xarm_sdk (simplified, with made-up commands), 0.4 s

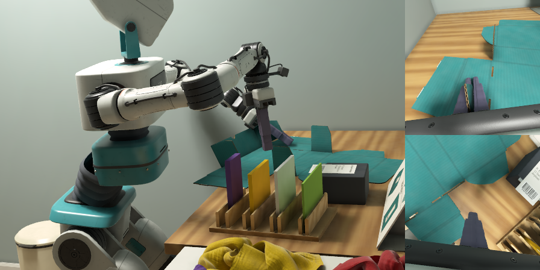R 457 -88 113, 10 -4 -99, 37 -93 7, 0. L 506 324 20, 77 -14 -62, -14 -99 6, 6. Base. Camera 559 -1783 552, -16 96 -23, 99 14 -8
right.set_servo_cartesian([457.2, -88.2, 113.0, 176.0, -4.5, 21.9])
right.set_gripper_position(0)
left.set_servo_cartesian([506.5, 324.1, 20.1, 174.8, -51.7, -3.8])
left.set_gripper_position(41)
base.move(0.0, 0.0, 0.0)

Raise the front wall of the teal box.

right.set_servo_cartesian([453.6, -111.8, 48.2, 179.7, 0.1, -5.0])
left.set_servo_cartesian([507.4, 327.9, 12.7, 180.2, -51.7, -6.6])
left.set_gripper_position(0)
